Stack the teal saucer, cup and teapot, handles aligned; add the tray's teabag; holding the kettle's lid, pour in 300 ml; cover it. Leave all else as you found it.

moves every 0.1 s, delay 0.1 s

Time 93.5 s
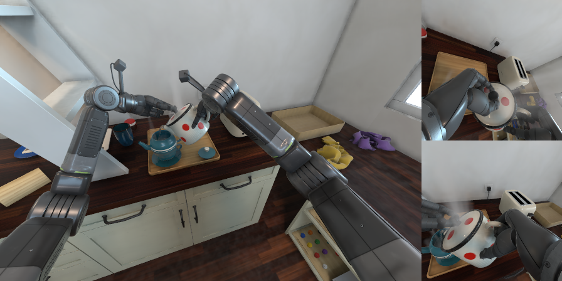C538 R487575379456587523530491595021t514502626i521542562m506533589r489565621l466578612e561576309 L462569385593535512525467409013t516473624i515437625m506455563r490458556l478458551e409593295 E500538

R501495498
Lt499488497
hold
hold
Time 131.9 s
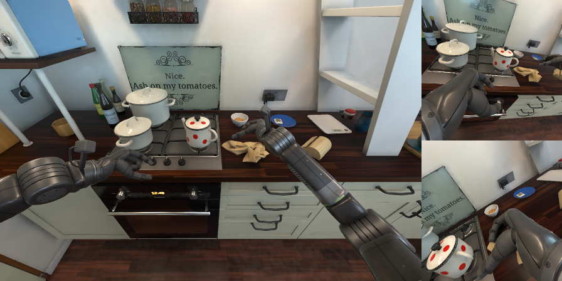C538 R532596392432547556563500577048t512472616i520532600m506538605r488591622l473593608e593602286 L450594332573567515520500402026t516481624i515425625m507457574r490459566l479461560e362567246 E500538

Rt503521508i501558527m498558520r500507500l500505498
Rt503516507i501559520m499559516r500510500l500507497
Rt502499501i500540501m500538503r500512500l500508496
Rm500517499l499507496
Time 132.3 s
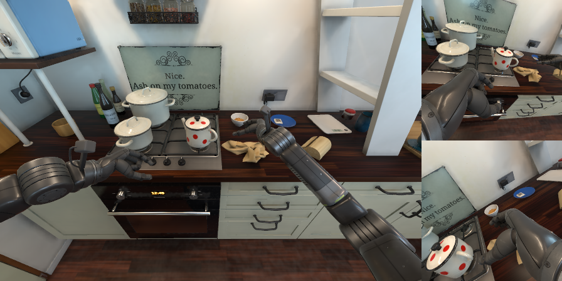C538 R532596392432547556563500577087t515492624i521592627m504595626r488599622l473598606e593602287 L450594332573567515520500402026t516481624i515425625m507457574r490459566l479461560e362567246 E500538

Rt500497499i500509497m500507499r500506500l499505497
hold
hold
Rt500499500
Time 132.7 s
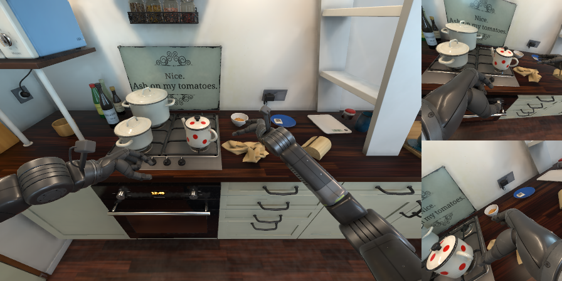C538 R532596392432547556563500577096t515488623i521602625m504606625r488606622l472601604e593602287 L450594332573567515520500402026t516481624i515425625m507457574r490459566l479461560e362567246 E500538

hold
hold
hold
hold
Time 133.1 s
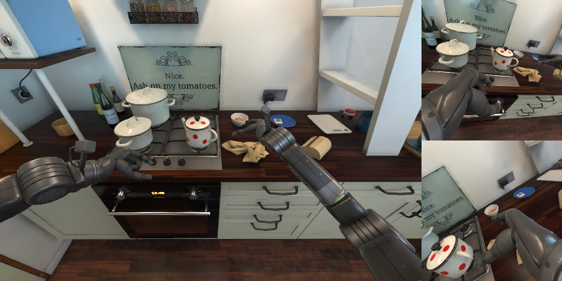C538 R532596392432547556563500577096t515487623i521601626m504606625r488607622l472601604e593602287 L450594332573567515520500402026t516481624i515425625m507457574r490459566l479461560e362567246 E500538

hold
hold
hold
hold
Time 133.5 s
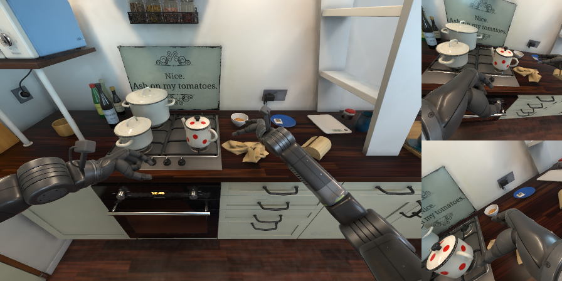C538 R532596392432547556563500577096t515488623i521601626m504606625r488607622l472601604e593602287 L450594332573567515520500402026t516481624i515425625m507457574r490459566l479461560e362567246 E500538

hold
hold
hold
hold
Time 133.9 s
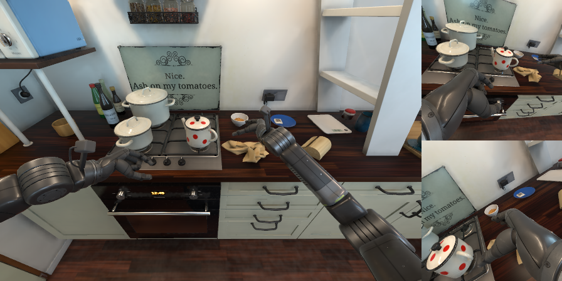C538 R532596392432547556563500577096t515488623i521601626m504606625r488607622l472601604e593602287 L450594332573567515520500402026t516481624i515425625m507457574r490459566l479461560e362567246 E500538

hold
hold
hold
hold
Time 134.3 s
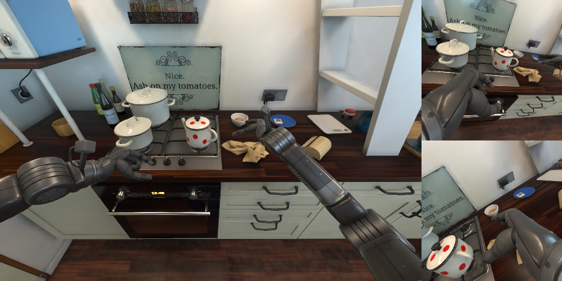C538 R532596392432547556563500577096t515488623i521601626m504606625r488607622l472601604e593602287 L450594332573567515520500402026t516481624i515425625m507457574r490459566l479461560e362567246 E500538

done
